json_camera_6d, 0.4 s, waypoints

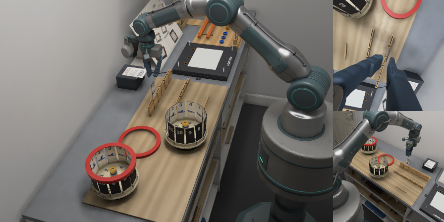R -71 -169 1676, 7 76 65, -95 -15 28, 16. Base. Camera 1175, -7 -75 -65
{"arm": {"position": [-0.071, -0.169, 1.676], "rotation": [-0.310, 0.638, -0.705, -0.948, -0.152, 0.279], "gripper": 0.016}, "base": [0.000, 0.000, 0.000]}

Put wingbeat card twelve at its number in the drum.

{"arm": {"position": [-0.065, -0.116, 1.725], "rotation": [-0.325, 0.636, -0.700, -0.943, -0.166, 0.287], "gripper": 0.016}, "base": [0.000, 0.000, 0.000]}
